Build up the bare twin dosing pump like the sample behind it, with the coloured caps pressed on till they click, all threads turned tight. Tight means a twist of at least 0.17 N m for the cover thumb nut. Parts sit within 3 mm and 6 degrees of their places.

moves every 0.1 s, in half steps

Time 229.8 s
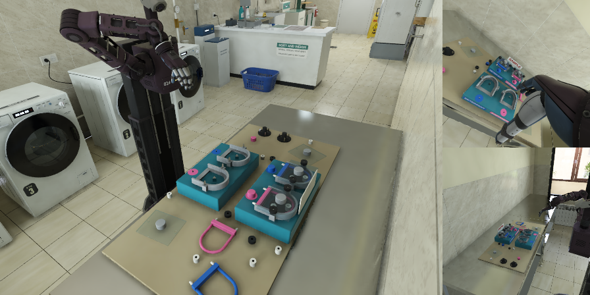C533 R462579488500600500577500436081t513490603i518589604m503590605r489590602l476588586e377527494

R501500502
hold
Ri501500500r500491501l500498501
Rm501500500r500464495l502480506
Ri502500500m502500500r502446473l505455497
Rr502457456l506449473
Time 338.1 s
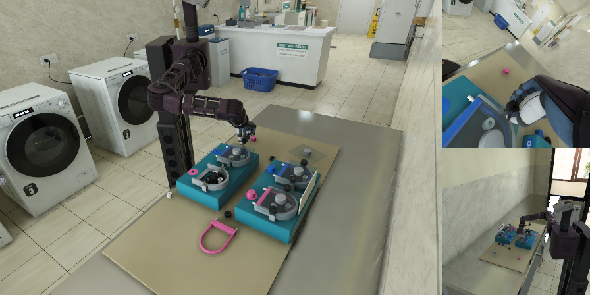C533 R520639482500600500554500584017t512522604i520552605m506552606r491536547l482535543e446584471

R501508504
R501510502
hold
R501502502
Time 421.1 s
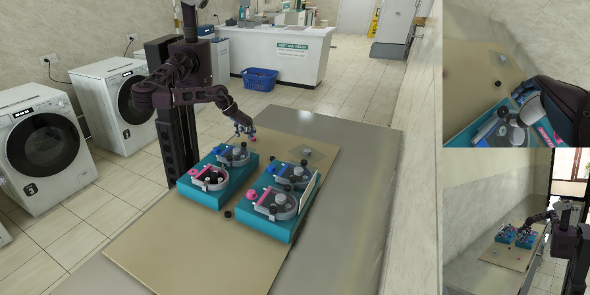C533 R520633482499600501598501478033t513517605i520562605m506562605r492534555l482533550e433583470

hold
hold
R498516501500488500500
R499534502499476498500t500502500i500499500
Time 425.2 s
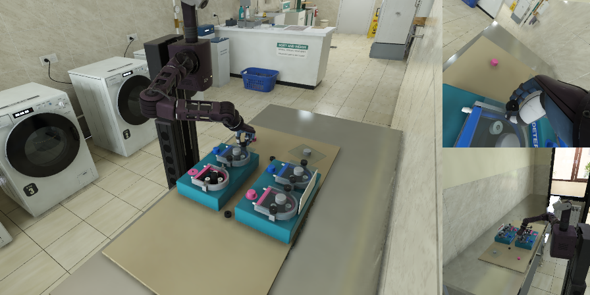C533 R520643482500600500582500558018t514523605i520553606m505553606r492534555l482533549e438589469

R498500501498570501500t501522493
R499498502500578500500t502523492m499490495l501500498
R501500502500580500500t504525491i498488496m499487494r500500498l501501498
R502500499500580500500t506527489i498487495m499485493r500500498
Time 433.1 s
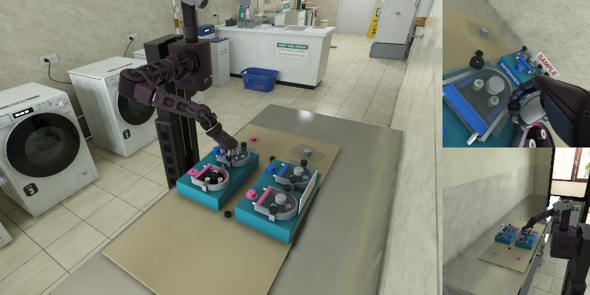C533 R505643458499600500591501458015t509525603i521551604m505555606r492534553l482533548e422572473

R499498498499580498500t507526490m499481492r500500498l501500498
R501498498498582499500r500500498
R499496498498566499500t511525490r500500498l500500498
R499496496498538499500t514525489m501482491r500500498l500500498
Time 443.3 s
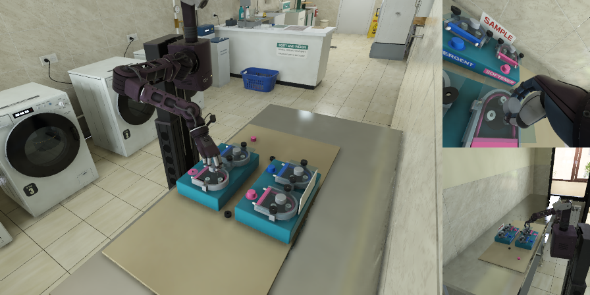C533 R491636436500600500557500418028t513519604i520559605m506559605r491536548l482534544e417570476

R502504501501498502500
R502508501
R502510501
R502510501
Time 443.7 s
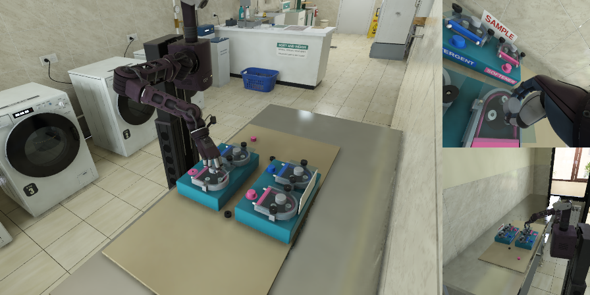C533 R491638436499600501557501418028t513519604i520559605m506559605r491536548l482534544e417570476

R502510501
R501508502
R501504502
hold
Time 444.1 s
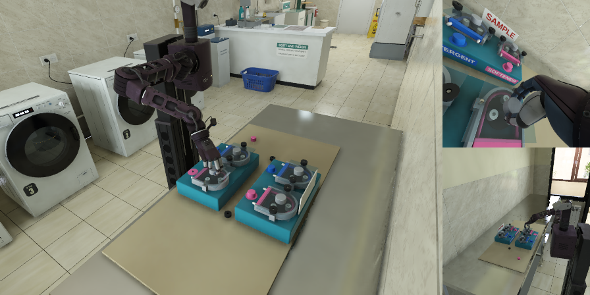C533 R491640436499600501557501418028t513519604i520559605m506559605r491536548l482534544e418571475

hold
R501508502
R501518502t500505499i500497499m500497499
R501518502t500502500i500499500m500499500
R501510502t500499500i500501500m500501500
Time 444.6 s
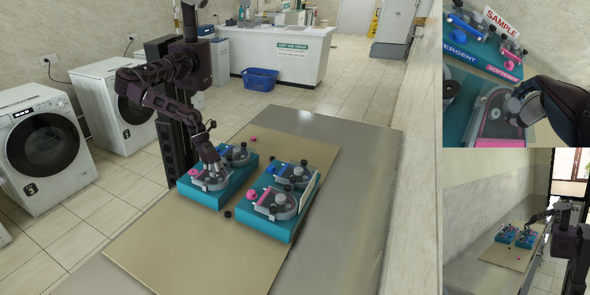C533 R491642436499600501557501418028t513518604i520559605m506559605r491536548l482534544e419572475

Rt500497500i500504500m500503500
Rt500495500i500506500m500505500
Rt500495500m500507500r500499502l500499502
Rm500505500r500499504l500499503
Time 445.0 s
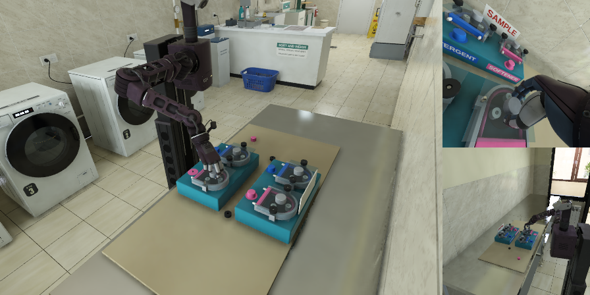C533 R491643436499600501557501418038t513514604i520565605m506564605r491535549l482534545e419572475

Rm500502500
Rr500500503l500500502
Rl501500501
Rr500500502l501500501
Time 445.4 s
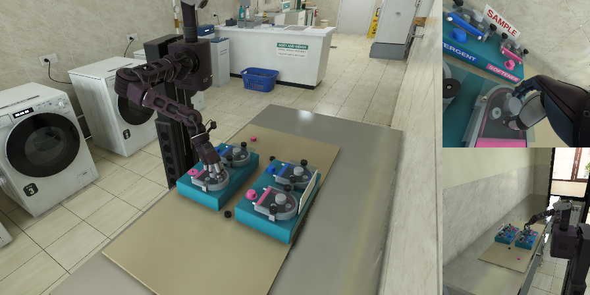C533 R491643436499600501557501418041t513512604i520566605m506566605r491535553l481533548e419572475

Rl501500501e492510502
Rl500500501e490518503
Rr500500501l500500501e492526500
Rl500500501
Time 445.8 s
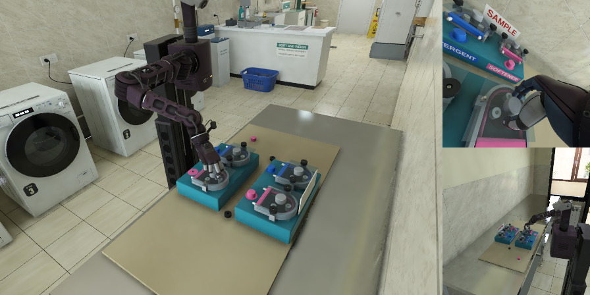C533 R491643436499600501557501418041t513512604i520566605m506566605r491535555l482533549e418575475

R502500501
Rr500499501
hold
hold
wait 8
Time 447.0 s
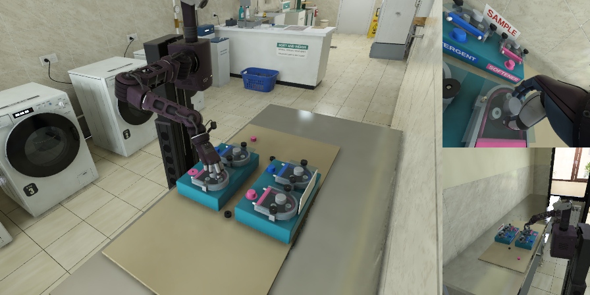C533 R491643436499600501557501418041t513512604i520566605m506566605r491534556l482533550e417576475

R503470497t500501500m500499500
R510446483498506501500t500506500i500497500m500497500r500500499
R527448445498522501500t500503500r501500500
R543472406498538501500t500504500r500500499
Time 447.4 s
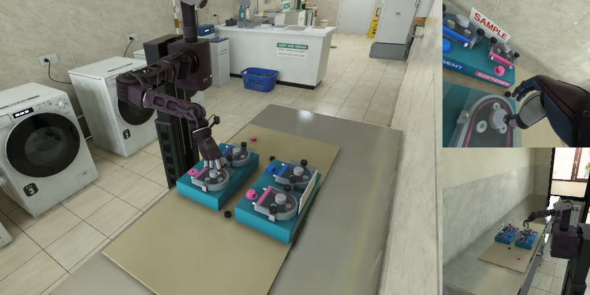C533 R493635431499600500552500415035t513516604i520564605m506564605r492534555l482533550e419576474

R553508382499546502500t499500500r500500501
R552538385497548503500
R536564420497542503500t500499500
R520578457495536503500
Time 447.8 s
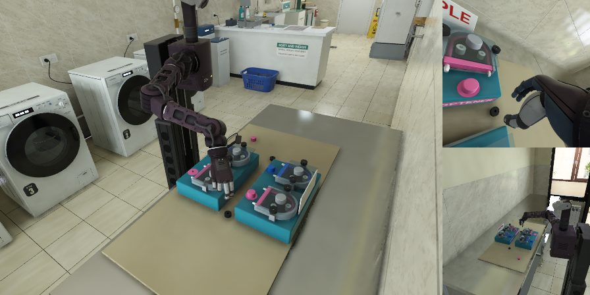C533 R503643408497600501521501402035t512516605i520563605m506563605r492534556l482533550e440584468

R506572484496522501500
R501558498496510501500r500500499
R498538501
R499522502
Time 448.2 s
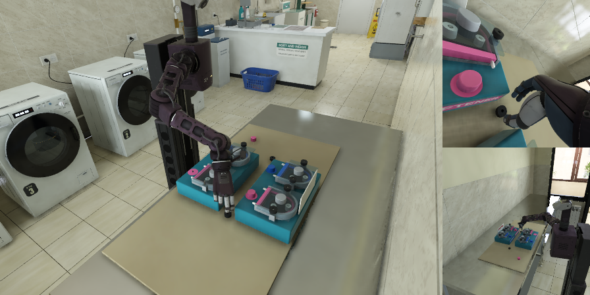C533 R503654407497600499514500401035t513516605i520563605m506563605r492534555l482533550e447589468

R499510502
hold
hold
hold
R501514504
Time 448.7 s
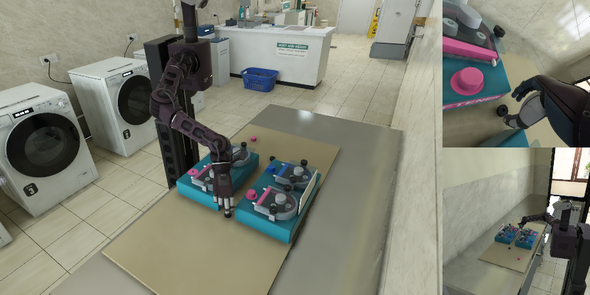C533 R503655407496600499514499401035t513516605i520563605m506563605r492534555l482533550e447590468

R499530504502502499500
R499540504
R499538504t500505500i500495500m500495500
R501528504
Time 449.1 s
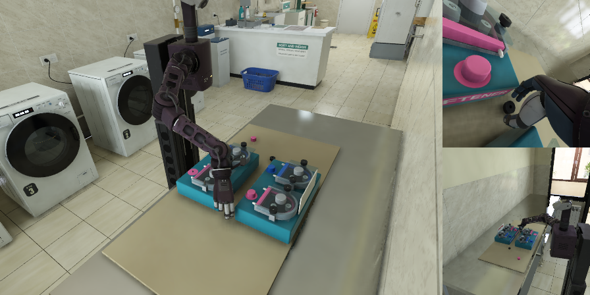C533 R503661407497600500513500401035t513516605i520563605m506563605r492534555l482533550e450593468

R501518502t500505500i500495500m500495500
Rt500504500i500495500m500495500
Rt500504500i500495500m500495500
R499498502t500504500i500495500m500494500
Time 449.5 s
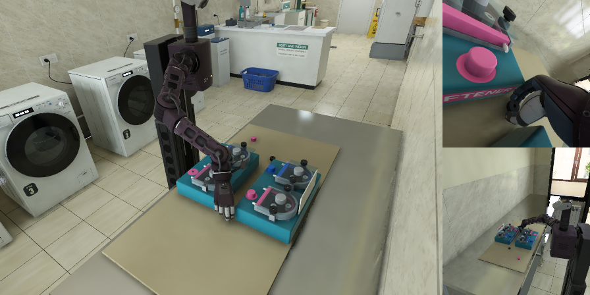C533 R503665407497600500513500401022t513521605i520556605m506556606r492534555l482533550e451594468

Rt500499500i500494500m500497500
Rt500506498i500498499m500498498
Rt501513496i499497498m499496497r500500498l501500498
Rt502518495i499495498m499495497
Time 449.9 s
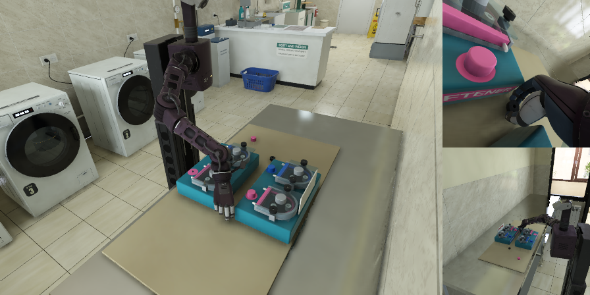C533 R503665407497600500513500401019t513522604i520554605m505554605r492534555l482533549e450594468

Rt502515496i499493498m500494498r500500497
Rl500500498
Rm500493498r500500498
Rt501513496r500500498l500500498
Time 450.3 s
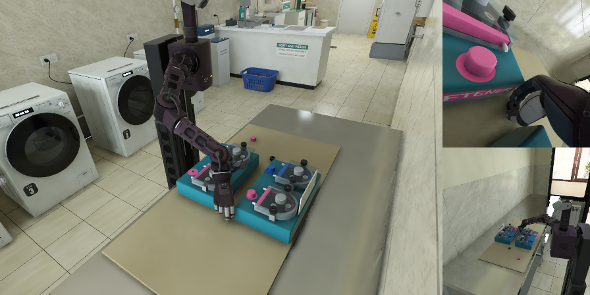C533 R503665407497600500513500401018t513524604i521554605m506554605r492533552l482533547e450594468

R501482502
R501454502i498492497r500500498l500501498
R499426504500488500500
R496410507500466500500r500501498l500501498
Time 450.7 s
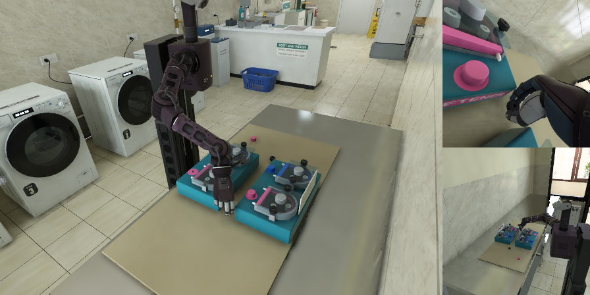C533 R503657407497600500516500401017t513524604i520554605m505554605r492533550l482534544e447590468

R489410511500444500500
R477422521500426500500
R463438533500418500500
R453452542499416498500r500501499
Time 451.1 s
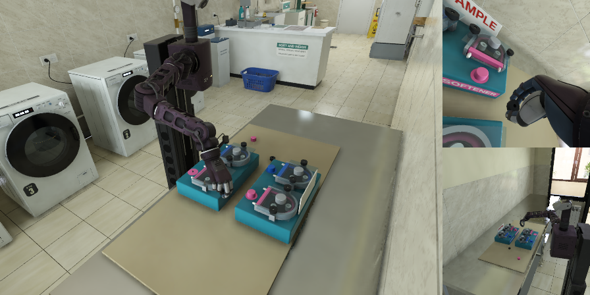C533 R499641411497600498559500419017t513524604i520554605m505553605r492534548l482535543e433582469

R449462547499414498500
R445466550500414500500
R449472547500420500500
R454480544502428499500
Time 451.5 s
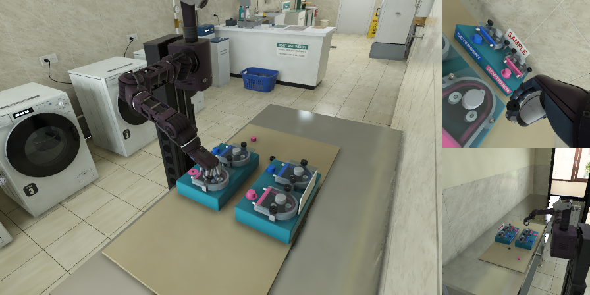C533 R488634420498600496593500464017t513524604i520554605m505553605r492535548l482535543e420575474

R467496532502442499500t500514496r499501499
R484514519502458499500e501516498
R494522508502476499500
R499520502501490502500
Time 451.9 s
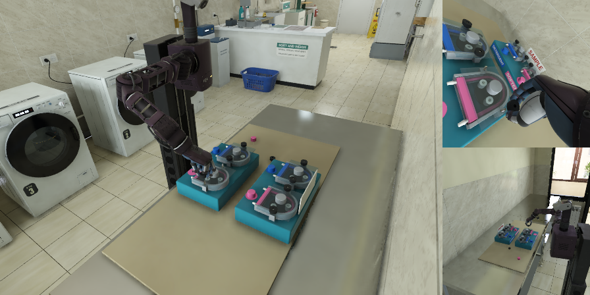C533 R483635424500600496600499494017t512524604i520554605m505554605r491536547l482535543e419577475

R501514502
hold
R501502504500500500500
hold
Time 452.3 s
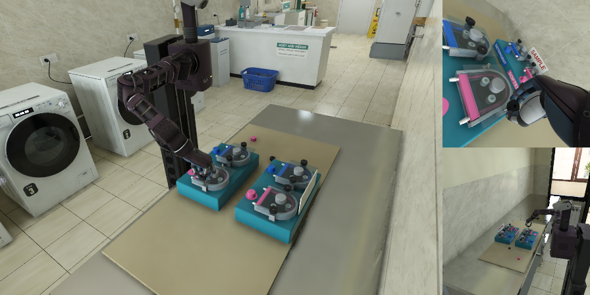C533 R483638424500600496600500496017t512524604i520554605m505554605r491536547l482535543e420577474

R501500502
hold
hold
R503502503
R503504503
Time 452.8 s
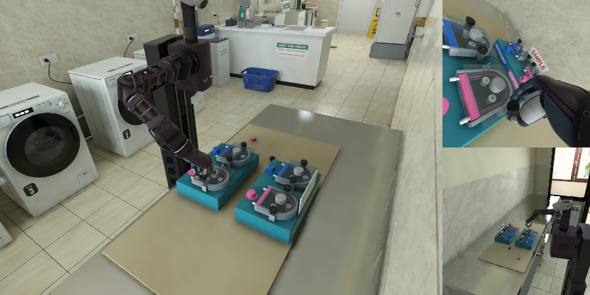C533 R483638424500600496600500496017t512524604i520554605m505554605r491536547l482535543e420577474

R503506503
R503508503
R501510504
R501510502
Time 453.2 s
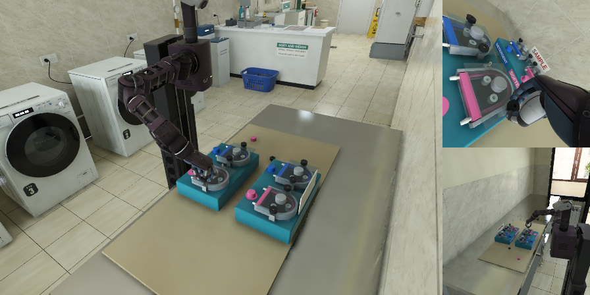C533 R483640424500600496600500496017t512524604i520554605m505554605r491536547l482535543e420577474

Rt502514496i499493498
hold
hold
R501502504
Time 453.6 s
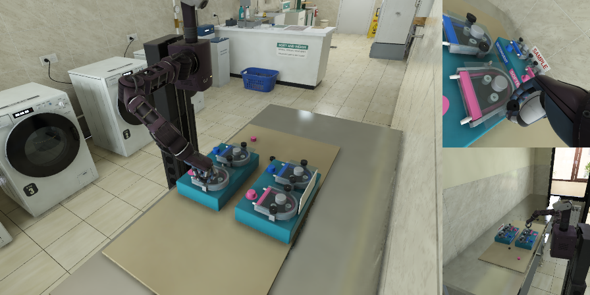C533 R483641424500600496600500496017t512524604i520554605m505554605r491536547l482535543e420577474

R501504504
R501504502
R501504502500506500500
R501502502501532502500
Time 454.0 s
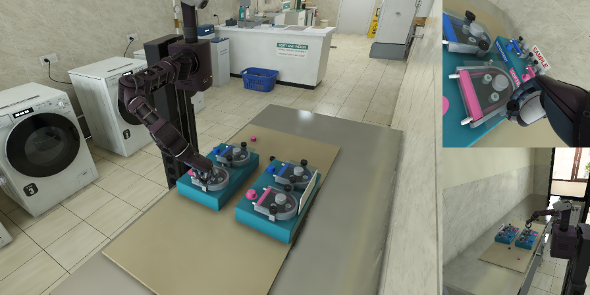C533 R484642424500600496600500493017t512524604i520554605m505554605r491536547l482535543e420578474

R501500502501562502500
R501500504500576500500
R501498504499576498500
R503498503500572500500
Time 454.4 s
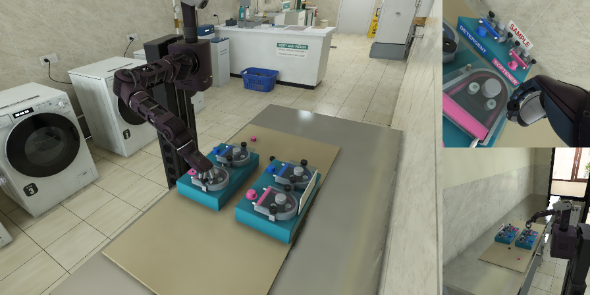C533 R484642424498600497587501451017t511524604i520554605m505554605r491536547l482535543e417573476

R503500503500574500500
R503498503498578501500
R502498501498568501500t502508498i499495499m500495498
R502498501498542501500t501501500i500499500m500499500
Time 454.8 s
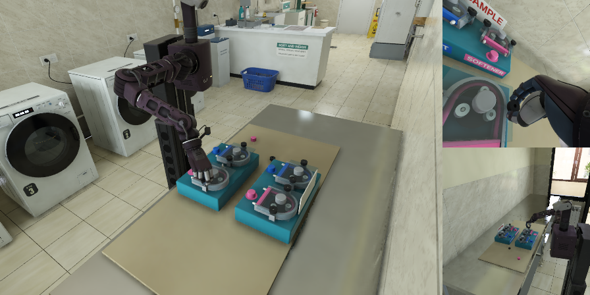C533 R484642424497600499549500413018t511523604i520554605m505554605r491536547l482535543e418572475

Rt500498500i500502500m500502500
Rt500497500i500504500m500504500
Rt501496500i500505500m500504500
hold
